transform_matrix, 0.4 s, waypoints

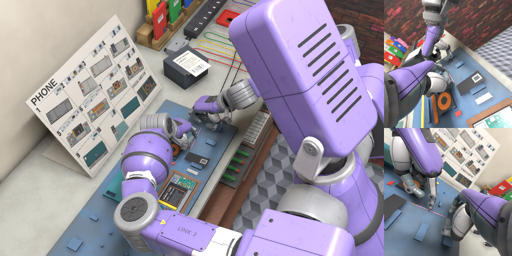R 450 -283 27, 3 0 -100, 100 -8 3, 6, tips 18 32 106, 18 63 108, 7 43 74, -10 40 66. L 467 -165 36, 0 4 -100, 0 100 4, 0, tips 33 -78 94, 28 -110 122, 5 -40 64, -10 -38 59. Base. Camera 86 478 1057, 30 -55 -78, -88 -47 0
right matrix: 0.077 0.997 0.032 0.450 0.997 -0.077 0.003 -0.283 0.005 0.032 -0.999 0.027; gripper: 0.006; thumb: 0.018 0.032 0.106; index: 0.018 0.063 0.108; middle: 0.007 0.043 0.074; ring: -0.010 0.040 0.066
left matrix: -1.000 -0.004 -0.001 0.467 -0.004 0.999 0.038 -0.165 0.001 0.038 -0.999 0.036; gripper: 0.000; thumb: 0.033 -0.078 0.094; index: 0.028 -0.110 0.122; middle: 0.005 -0.040 0.064; ring: -0.010 -0.038 0.059
base: 0.000 0.000 0.000

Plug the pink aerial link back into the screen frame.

right matrix: 0.012 0.999 0.031 0.458 1.000 -0.012 0.005 -0.282 0.005 0.031 -1.000 0.017; gripper: 0.002; thumb: 0.018 0.035 0.105; index: 0.019 0.059 0.106; middle: 0.007 0.043 0.073; ring: -0.010 0.040 0.064
left matrix: -1.000 -0.005 0.000 0.468 -0.005 0.999 0.037 -0.168 0.000 0.037 -0.999 0.026; middle: 0.005 -0.040 0.063
